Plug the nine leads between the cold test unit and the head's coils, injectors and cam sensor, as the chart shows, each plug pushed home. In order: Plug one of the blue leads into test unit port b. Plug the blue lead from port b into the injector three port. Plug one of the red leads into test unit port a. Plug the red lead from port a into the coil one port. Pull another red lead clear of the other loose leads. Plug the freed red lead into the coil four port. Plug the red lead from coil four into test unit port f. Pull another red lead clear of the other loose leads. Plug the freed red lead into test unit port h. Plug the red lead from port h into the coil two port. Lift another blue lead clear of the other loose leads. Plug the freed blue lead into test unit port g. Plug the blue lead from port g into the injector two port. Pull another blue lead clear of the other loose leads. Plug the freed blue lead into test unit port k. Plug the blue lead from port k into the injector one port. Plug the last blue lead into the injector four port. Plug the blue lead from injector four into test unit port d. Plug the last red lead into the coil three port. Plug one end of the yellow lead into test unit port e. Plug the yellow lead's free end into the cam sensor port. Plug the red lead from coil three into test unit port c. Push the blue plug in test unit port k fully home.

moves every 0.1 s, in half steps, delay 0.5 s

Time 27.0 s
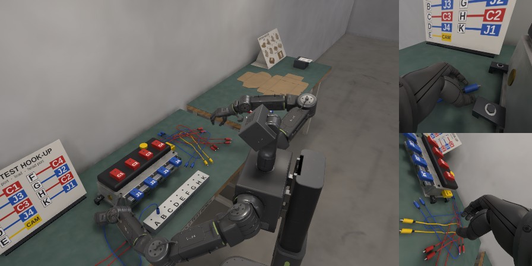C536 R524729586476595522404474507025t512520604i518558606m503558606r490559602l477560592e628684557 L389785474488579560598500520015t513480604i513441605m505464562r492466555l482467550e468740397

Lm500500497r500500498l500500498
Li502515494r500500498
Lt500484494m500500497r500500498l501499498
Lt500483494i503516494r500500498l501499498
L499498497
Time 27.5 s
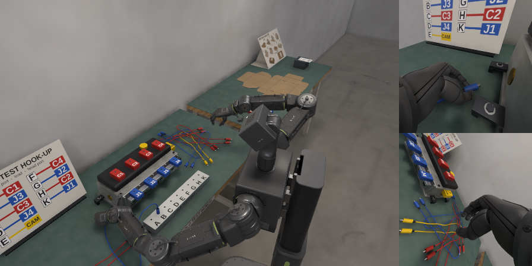C536 R524729586477595522404475507025t512520604i518558606m503558606r490559602l477560592e628684557 L389786475488579560598500520003t515472603i514451603m505464559r492466553l482467548e468740397

L499488497m500499498r500500498l500500498
L499472497
L501454498t499490497i500511496r500499498
L504442498t499496499i499506498m500499499l500499499
L504442498
L501448498t501495498i501506498r500499499e491474492
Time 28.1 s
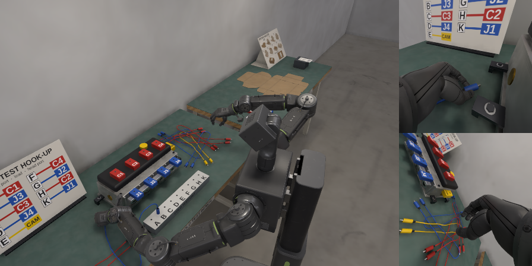C536 R524729586476595522404474507025t512520604i518558606m503558606r490559602l477560592e628684557 L389786475488579560598500520002t515472603i515451604m505464555r492466550l483466545e468740397

L501466498t501492498i501507498
hold
hold
hold
hold
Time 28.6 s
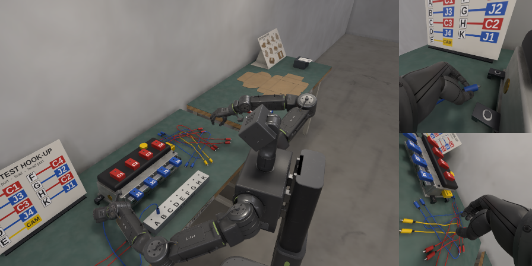C536 R523729586476595522404474507025t512520604i518558606m503558606r490559602l477560592e628684557 L389778474488579560598500520004t513473604i513450604m506462553r492465548l482465543e467737395

L503474499498504503500
L503448502494510506500
L507416504488518509500
L513398510483526513500
L518388516479532515500
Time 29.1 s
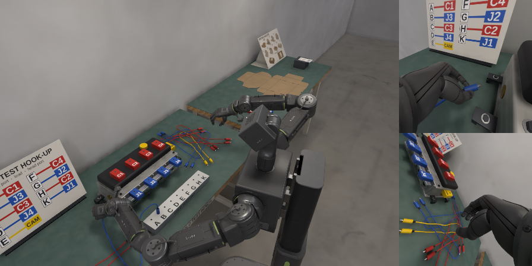C536 R523729586477595522404475507025t512520604i518558606m503558606r490559602l477560592e628684557 L389773474488579560598500520004t514472604i513450604m506462553r492465547l482465543e466735394

L526388523478534517500e487440499
L532394527475536517500e488436500
L539402532474536519500
L542412535476538520500i502510497r499499500
L545422537476536520500i501508497
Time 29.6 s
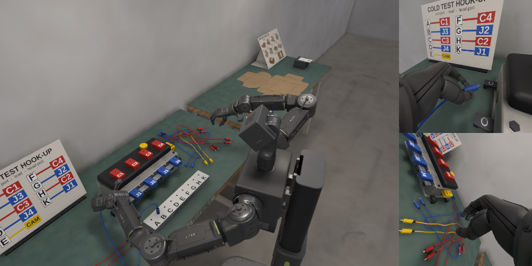C536 R523729586477595522404474507025t512520604i518558606m503558606r490559602l477560592e628684557 L391758476490583554599508507004t514472604i513450604m506462553r492465547l482465543e464728393

L547430541477536521500
L549438542477536521500
L552446544477536521500i501508498
L554450545477536521500
L556456547476536523500
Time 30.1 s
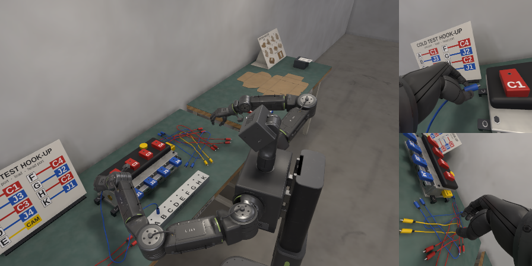C536 R523729586477595522404475507025t512520604i518558606m503558606r490559602l477560592e628684557 L397741481490590543596520482004t514472604i514450604m506462553r491464547l482465543e462718393

L556462547478536524500
L558468548478536524500
L558474548478536524500e498474527
L558478548478536524500e499474525
L559484549480534525500e498478529
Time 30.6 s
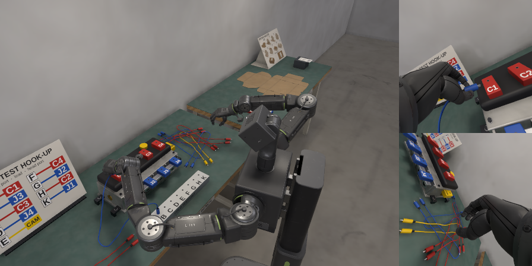C536 R523729586477595522404475507025t512520604i518558606m503558606r490559602l477560592e628684557 L408728491484594530583529452004t514472604i513450605m506462553r491464547l482465543e461710398

L560488547480534525500e499482528
L560494547480534525500e500482531
L560498547480534528500
L559500549480534528500
L559506546480536528500
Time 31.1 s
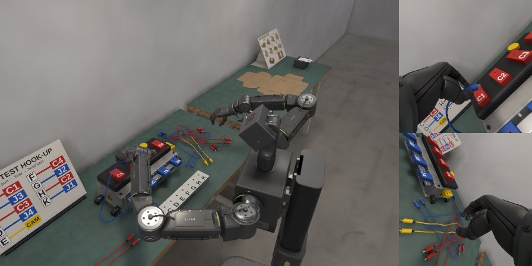C536 R523729586476595522404474507025t512520604i518558606m503558606r490559602l477560592e628683557 L419723501473594520562533429004t514472604i513450605m506462553r491464547l482465543e461705403

L559510546480536528500
L556516542482534529500
L556522542482534529500
L555526541484534530500
L553532540484534530500
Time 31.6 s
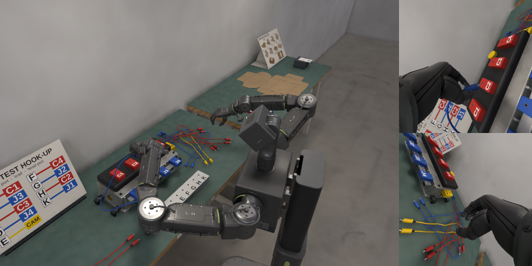C536 R524729586477595522404475507025t512520604i518558606m503558606r490559602l477560592e628684557 L431723511459590515536531412004t514472604i513450605m506462553r491464547l482465543e461702410

L551538539484534530500
L547544534484532530500e503504533
L545550533485532531500e503508533
L541558528485532531500e503510525
L536568525485534531500e502524527
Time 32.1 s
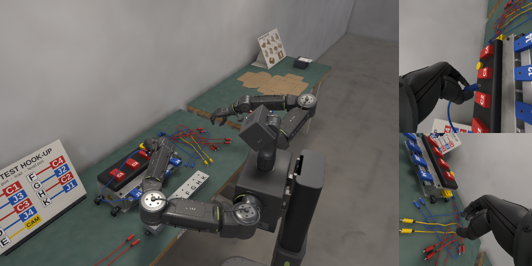C536 R524729586477595522404475507025t512520604i518558606m503558606r490559602l477560592e628684557 L441726519446583515511525404004t514472604i513450605m506462553r491464547l482465543e461701415

Re499500502 L529576518485532531500e502530520
L521576511488528528500i501509497
L516570505491524522500
L509546501495516516500
hold
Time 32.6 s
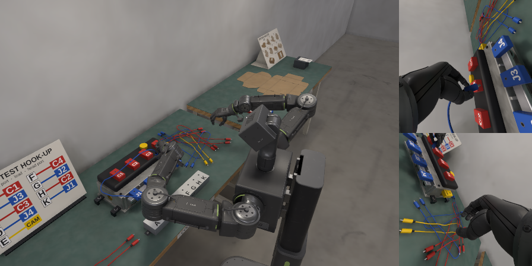C536 R524729586477595522404474507025t512520604i518558606m503558606r490559602l477560592e628684557 L450738528432570521481512402004t514472604i513450605m506462553r491464547l482465543e462704422

hold
hold
hold
hold
hold
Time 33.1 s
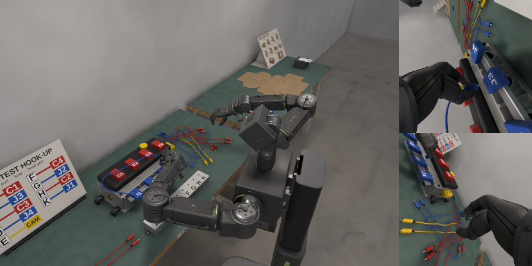C536 R523729586477595522404475507025t512520604i518558606m503558606r490559602l477560592e628684557 L453750530426561528466502406004t514472604i513450605m506462553r491464547l482465543e462710424

L499498497
hold
hold
hold
hold
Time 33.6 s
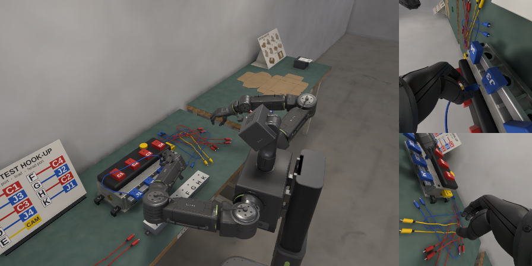C536 R524729586477595522404474507025t512520604i518558606m503558606r490559602l477560592e628684557 L453750530426561528465502406004t514472604i513450605m506462553r491464547l482465543e462710424

hold
hold
hold
hold
hold
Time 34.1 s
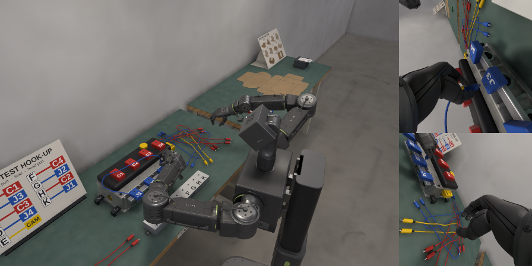C536 R524729586477595522404474507025t512520604i518558606m503558606r490559602l477560592e628684557 L453750530426561528465502406004t514472604i513450605m506462553r491464547l482465543e462710423

L500502496498500503500
L500506496497500505500
L500510496496500507500
L501512498496500507500
L501510498
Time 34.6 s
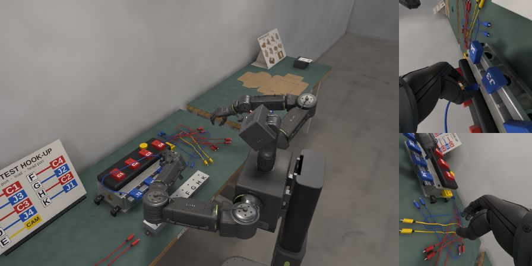C536 R524729586477595522404474507025t512520604i518558606m503558606r490559602l477560592e628684557 L453750530426561528465502406004t514472604i513450605m506462553r491464547l482465543e462710423

L501510498
L501508498
L502508497
L502508497
L500508496502500501500
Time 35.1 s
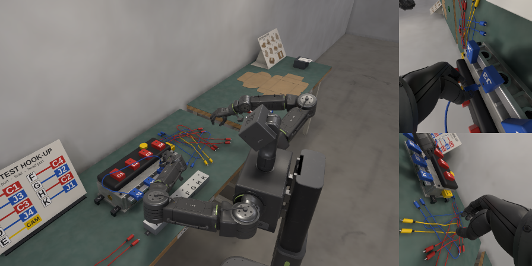C536 R524729586477595522404474507025t512520604i518558606m503558606r490559602l477560592e628684557 L452752529424559527465498406004t514472604i513450605m506462553r491464547l482465543e462710424

L499508497503500499500
L499508497i502511496
Lt501490497i503513495
Lt502488497i503515494
Lt502486496i503517493
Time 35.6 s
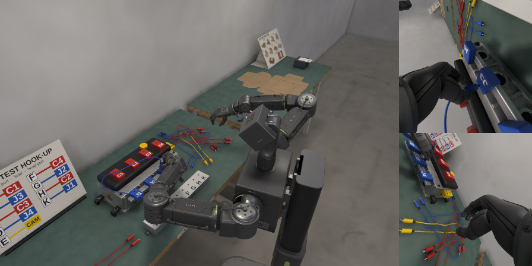C536 R524729586476595522404474507025t512520604i518558606m503558606r490559602l477560592e628684557 L453754529423558527465498406004t514472604i513450605m506462553r491464547l482465543e462712424

Lt502483494i502518491
Lt503481493i502520490
hold
hold
Lt504480492
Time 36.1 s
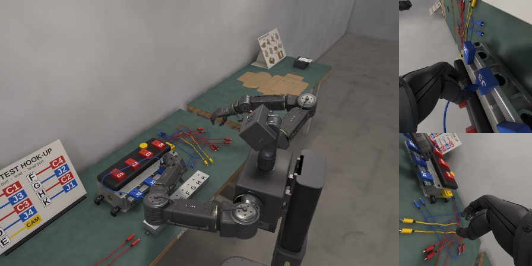C536 R524729586476595522404474507025t512520604i518558606m503558606r490559602l477560592e628684557 L453754529423558528465499406003t513472604i515451605m506462553r491464547l482465543e462713424

hold
hold
L501504498t504476490i503521489
L501508498503500499500t505474488i504523487
L501510498t505473488i504524487
